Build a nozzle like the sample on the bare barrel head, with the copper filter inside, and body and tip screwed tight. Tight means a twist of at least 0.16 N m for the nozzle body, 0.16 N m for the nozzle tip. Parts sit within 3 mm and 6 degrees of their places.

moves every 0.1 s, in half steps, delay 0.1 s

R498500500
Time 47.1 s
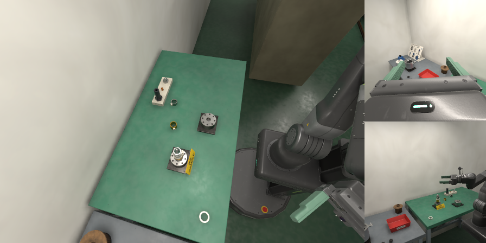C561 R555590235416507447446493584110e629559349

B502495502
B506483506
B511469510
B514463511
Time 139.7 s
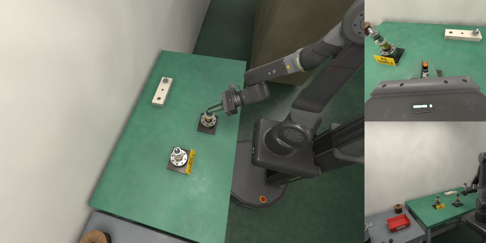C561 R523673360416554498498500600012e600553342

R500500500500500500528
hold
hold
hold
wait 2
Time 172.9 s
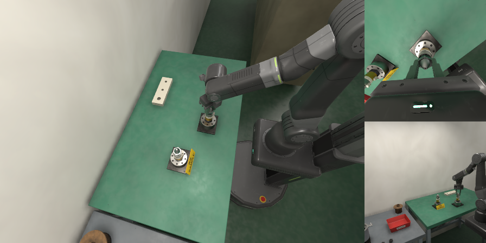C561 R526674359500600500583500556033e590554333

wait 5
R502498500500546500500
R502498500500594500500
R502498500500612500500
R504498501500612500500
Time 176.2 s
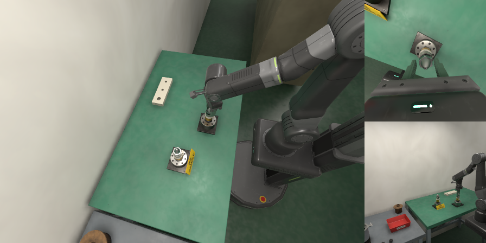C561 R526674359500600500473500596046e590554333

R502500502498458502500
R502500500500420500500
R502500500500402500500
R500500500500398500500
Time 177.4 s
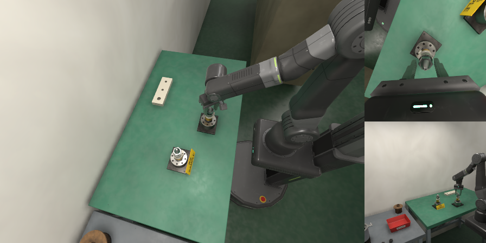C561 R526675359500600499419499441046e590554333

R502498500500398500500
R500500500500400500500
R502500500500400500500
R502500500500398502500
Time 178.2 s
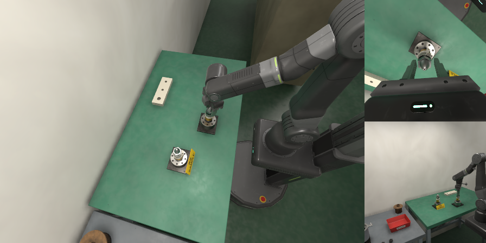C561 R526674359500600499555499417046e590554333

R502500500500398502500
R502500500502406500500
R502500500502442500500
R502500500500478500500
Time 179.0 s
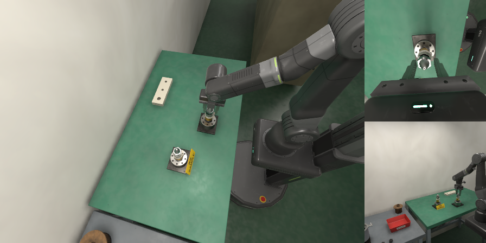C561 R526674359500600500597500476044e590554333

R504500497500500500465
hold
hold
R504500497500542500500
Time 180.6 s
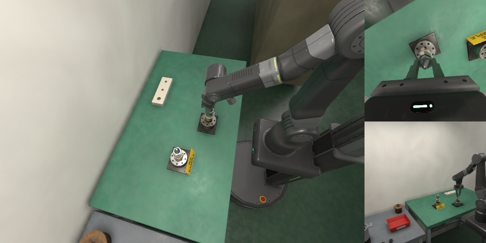C561 R525674360500600500430500428033e590554333

R506500497498602500500
R506500497498604500500
R506500497498604500500
R504500497498604500500
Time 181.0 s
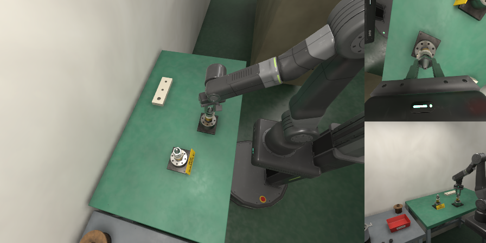C561 R525674360500600500400500496033e590554333

R504500497498602500500
R504500497498602500500
R504500497498602500500
R504500497498594500500
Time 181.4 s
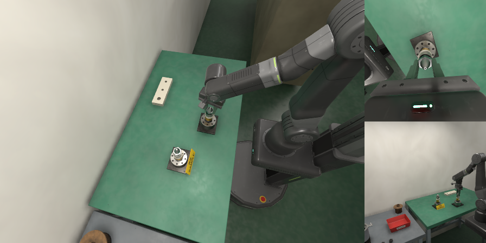C561 R526675360500600500424500565033e590554333

R504500497498582500500
R504500497498564500500
R504500497500548500500
R504500497500528500500
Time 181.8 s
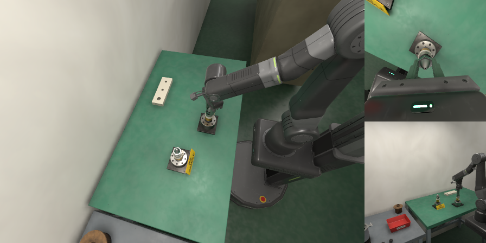C561 R526675360500600500468500595033e590554333

hold
hold
R504500497498504500523
hold
hold
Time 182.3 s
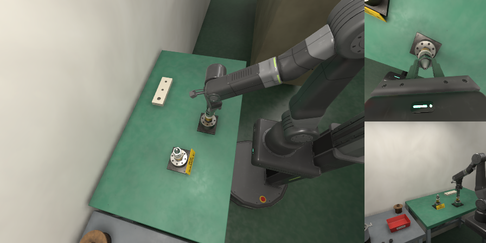C561 R526675360500600500474500597033e590554333

hold
hold
hold
hold
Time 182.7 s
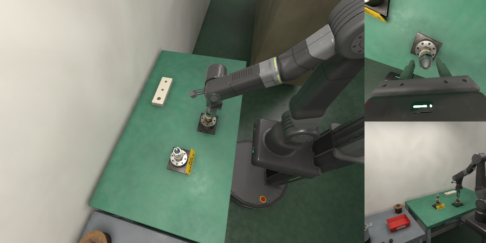C561 R526675359500600499476501597056e590554333

R502488500
R502470500
R502444500
R506422497
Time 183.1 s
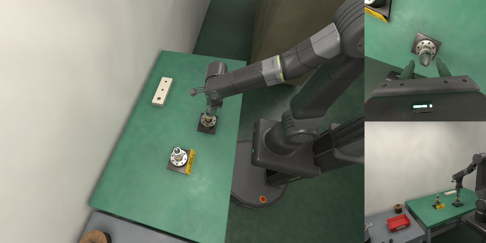C561 R526668359500600499476501597056e594553333

R523410492
R544410486
R561426479
R567448476
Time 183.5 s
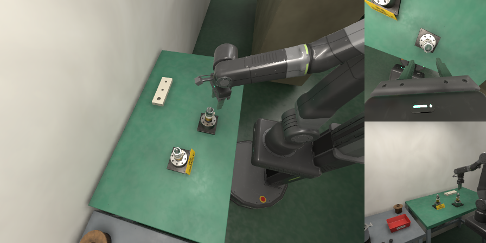C561 R534650357499600499476501597056e613551330

R556472482
R534486488
R515496495
hold
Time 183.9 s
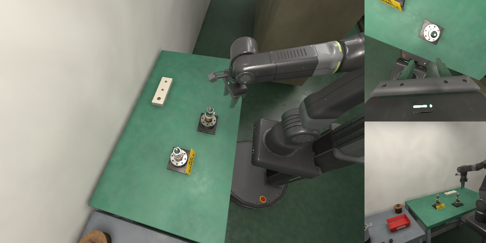C561 R543646354500600499476501597056e624552328

R500500500
hold
hold
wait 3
R498502500
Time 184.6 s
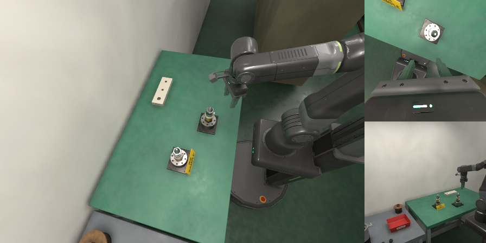C561 R543646354500600499476501597056e624552328

hold
hold
hold
hold
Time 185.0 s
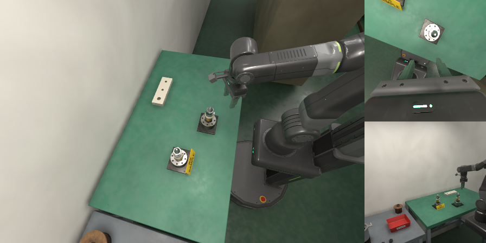C561 R542646354500600499476501597056e624552328

hold
hold
hold
hold
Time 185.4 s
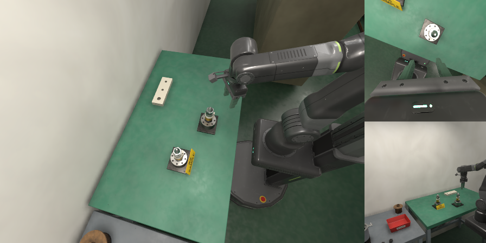C561 R542646354500600499476501597056e624552328

hold
hold
hold
hold
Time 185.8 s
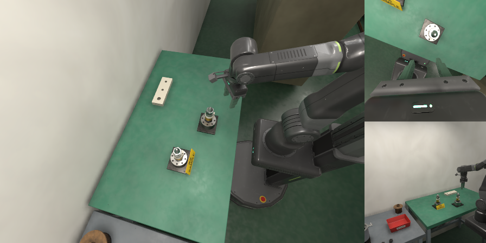C561 R542646354500600499476501597056e624552328

done
